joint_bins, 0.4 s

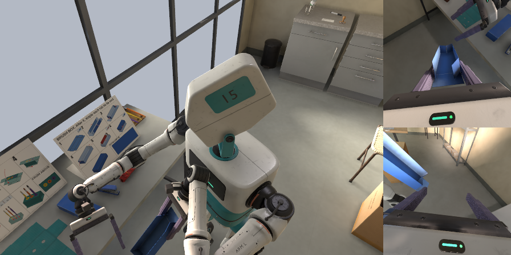R joints 47 26 -32 74 -87 81 -64, 559 -68 932, 4 83 -56, 100 -5 0, 128. L joints 91 7 -78 135 -111 115 117, 336 8 1026, 56 -3 -83, -5 -100 0, 72. Torso joints 363. Base. Camera 496 395 1919, -43 -59 -69, -81 59 0

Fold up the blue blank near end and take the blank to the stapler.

128 128 128 128 128 128 128 255 128 128 128 128 128 128 128 127 128 142 127 120
